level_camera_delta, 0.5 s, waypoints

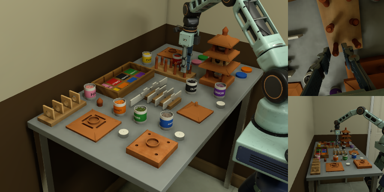R 227 675 1445, -1 100 -1, 52 1 86, 32. Base. Camera 748, 2 51 86, 100 -4 0

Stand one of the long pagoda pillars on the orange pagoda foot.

R500507500500500500480 B500500500
